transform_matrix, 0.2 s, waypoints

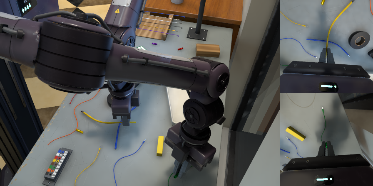R 546 -153 39, -10 -17 -98, 86 -51 0, 6. L 364 -35 40, 6 1 -100, -23 97 0, 4. Base. Camera 545 -538 699, -19 67 -71, 96 27 0
right matrix: 0.502 0.859 -0.103 0.546 0.842 -0.513 -0.170 -0.153 -0.199 -0.001 -0.980 0.039; gripper: 0.006
left matrix: -0.972 -0.228 0.062 0.364 -0.228 0.974 0.010 -0.035 -0.062 -0.004 -0.998 0.040; gripper: 0.004
base: 0.000 0.000 0.000

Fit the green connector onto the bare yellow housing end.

right matrix: 0.536 0.829 -0.162 0.529 0.825 -0.554 -0.106 -0.136 -0.178 -0.077 -0.981 0.079; gripper: 0.000
left matrix: -0.972 -0.228 0.061 0.363 -0.227 0.974 0.010 -0.038 -0.061 -0.004 -0.998 0.079; gripper: 0.000
